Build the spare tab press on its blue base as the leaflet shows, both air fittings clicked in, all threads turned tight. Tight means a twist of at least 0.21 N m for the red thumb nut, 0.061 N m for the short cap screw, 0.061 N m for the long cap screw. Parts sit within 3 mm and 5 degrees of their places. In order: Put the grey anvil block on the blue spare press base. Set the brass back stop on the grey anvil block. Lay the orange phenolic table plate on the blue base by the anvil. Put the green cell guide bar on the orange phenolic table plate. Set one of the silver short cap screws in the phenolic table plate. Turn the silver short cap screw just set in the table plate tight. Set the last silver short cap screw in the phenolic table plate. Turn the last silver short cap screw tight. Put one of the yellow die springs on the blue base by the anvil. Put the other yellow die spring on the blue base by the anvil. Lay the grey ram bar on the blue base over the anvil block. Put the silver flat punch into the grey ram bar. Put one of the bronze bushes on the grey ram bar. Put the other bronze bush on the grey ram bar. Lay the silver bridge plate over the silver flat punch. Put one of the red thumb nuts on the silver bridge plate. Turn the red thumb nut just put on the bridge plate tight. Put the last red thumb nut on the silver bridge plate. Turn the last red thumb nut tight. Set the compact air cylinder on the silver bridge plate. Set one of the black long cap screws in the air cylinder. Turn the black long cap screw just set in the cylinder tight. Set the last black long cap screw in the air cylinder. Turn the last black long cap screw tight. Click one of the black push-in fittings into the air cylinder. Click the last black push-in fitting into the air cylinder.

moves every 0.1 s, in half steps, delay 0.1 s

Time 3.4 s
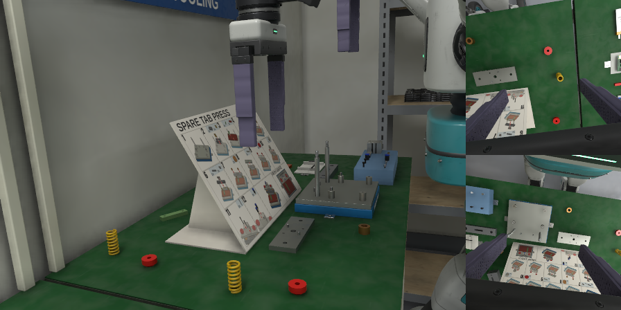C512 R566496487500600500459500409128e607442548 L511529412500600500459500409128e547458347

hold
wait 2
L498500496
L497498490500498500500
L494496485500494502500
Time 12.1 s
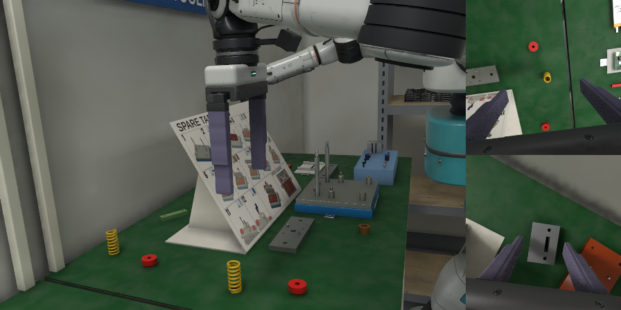C512 R502578574479598502509500600071e587491560 L501543404500600500459500409128e539490340

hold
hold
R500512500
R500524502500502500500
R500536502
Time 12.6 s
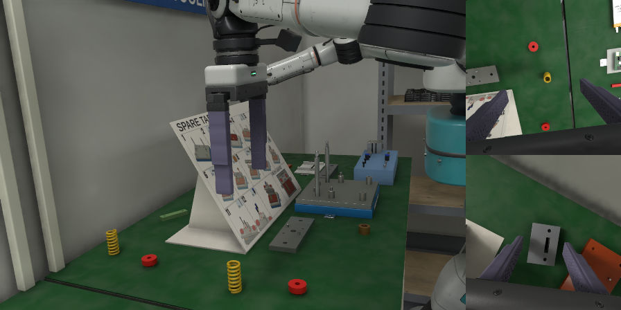C512 R502579574479598502509500600071e587492559 L501543404500600500459500409128e539490340

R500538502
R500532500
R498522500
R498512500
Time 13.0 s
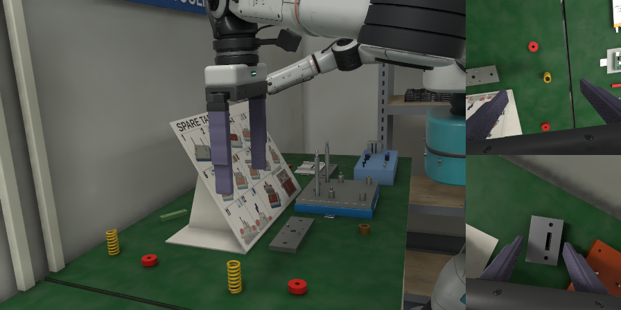C512 R502586574479598502510500600071e586497558 L501543404500600500459500409128e539490340

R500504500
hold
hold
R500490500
